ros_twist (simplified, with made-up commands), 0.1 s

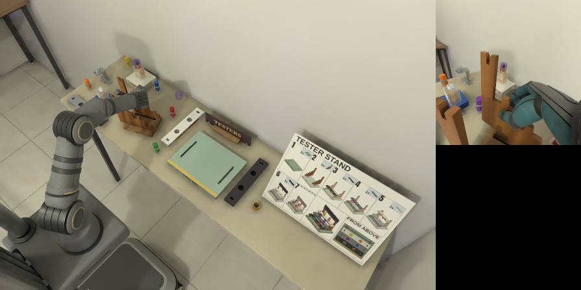R 569 290 130, -19 53 -82, 94 33 0, 3, tips 15 33 103, 18 49 103, 4 48 102. Base. Camera 63 -589 1171, 44 36 -83, 64 -77 0

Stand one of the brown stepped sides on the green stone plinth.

twist: {linear: {x: 0.020, y: -0.115, z: 0.100}, angular: {x: 0.14, y: -0.05, z: -0.75}}
gripper: {position: 0.000}
thumb: {thumb_x: 0.000, thumb_y: 0.000, thumb_z: 0.000}
index: {index_x: 0.000, index_y: 0.000, index_z: 0.000}
middle: {middle_x: 0.000, middle_y: 0.000, middle_z: 0.000}
cmd_vel: {linear: {x: 0.000, y: 0.000}, angular: {z: 0.00}}
